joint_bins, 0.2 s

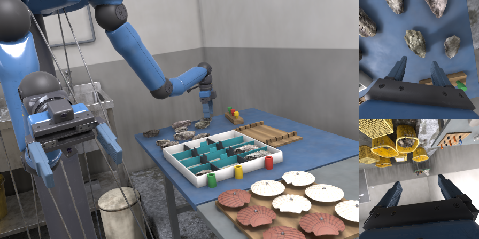R joints 32 -6 142 1 -72 0, 459 -452 327, 77 -47 -43, 52 85 0, 94. L joints 75 27 74 0 -101 -70, 212 712 72, 0 -1 -100, -9 100 -1, 62. Torso joints 697. Base. Camera 800 -798 501, -43 86 -26, 90 41 -13

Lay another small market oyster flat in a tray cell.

128 128 128 128 128 128 255 142 150 90 128 145 159 169 128 128 128 128
